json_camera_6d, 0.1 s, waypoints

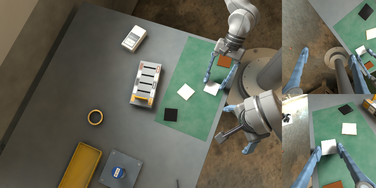R 283 -46 962, -23 81 54, -88 -41 25, 48. L 302 108 774, 14 28 95, -31 -90 31, 124. Camera 962, -14 -28 -95
{"right": {"position": [0.283, -0.046, 0.962], "rotation": [-0.422, 0.412, -0.808, -0.876, -0.415, 0.246], "gripper": 0.048}, "left": {"position": [0.302, 0.108, 0.774], "rotation": [-0.940, 0.340, 0.035, -0.314, -0.899, 0.306], "gripper": 0.124}}

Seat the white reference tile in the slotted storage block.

{"right": {"position": [0.281, -0.051, 0.943], "rotation": [-0.420, 0.418, -0.806, -0.876, -0.417, 0.241], "gripper": 0.042}, "left": {"position": [0.302, 0.108, 0.774], "rotation": [-0.940, 0.339, 0.035, -0.313, -0.899, 0.307], "gripper": 0.124}}
